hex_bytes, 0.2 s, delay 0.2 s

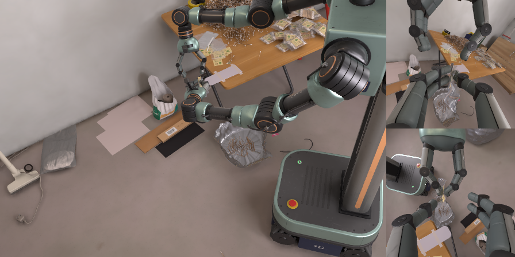R -108 1108 1292, 10 91 -41, -99 12 1, 58, tips 0 -34 146, 12 41 147, -12 41 147. L -89 1144 1257, 11 30 95, 95 -32 -1, 0, tips 0 10 146, 12 -7 145, -12 -9 147. Camera 1853, -7 75 66, 100 10 0

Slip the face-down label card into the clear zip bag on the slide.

7F97C68186F38C98398A9800800800800800800800800800800800800800800800FFF800800800800800800800800800
